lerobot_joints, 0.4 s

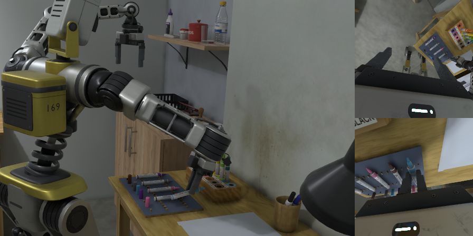R joints 36 62 -53 101 83 -90 64, 338 -302 819, -28 18 -94, -53 -85 0, 14. L joints 130 22 -112 70 -54 98 -136, 487 129 1200, 0 0 -100, 0 -100 0, 110. Torso joints 428. Base. Camera -841 -1046 1400, 80 55 -23, 58 -81 6
{"right_j1.pos": 35.9, "right_j2.pos": 62.2, "right_j3.pos": -53.0, "right_j4.pos": 101.5, "right_j5.pos": 82.9, "right_j6.pos": -90.4, "right_j7.pos": 64.2, "right_grip.pos": 13, "left_j1.pos": 129.8, "left_j2.pos": 21.7, "left_j3.pos": -111.6, "left_j4.pos": 70.4, "left_j5.pos": -54.1, "left_j6.pos": 98.0, "left_j7.pos": -135.8, "left_grip.pos": 100, "t1.pos": 427.5, "forward.pos": 0.0, "left.pos": 0.0, "turn_left.pos": 0.0}

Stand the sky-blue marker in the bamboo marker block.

{"right_j1.pos": 40.0, "right_j2.pos": 64.9, "right_j3.pos": -52.4, "right_j4.pos": 112.2, "right_j5.pos": 60.2, "right_j6.pos": -85.7, "right_j7.pos": 73.5, "right_grip.pos": 0, "left_j1.pos": 129.8, "left_j2.pos": 21.7, "left_j3.pos": -111.6, "left_j4.pos": 70.4, "left_j5.pos": -54.1, "left_j6.pos": 98.0, "left_j7.pos": -135.8, "left_grip.pos": 100, "t1.pos": 427.5, "forward.pos": 0.0, "left.pos": 0.0, "turn_left.pos": 0.0}
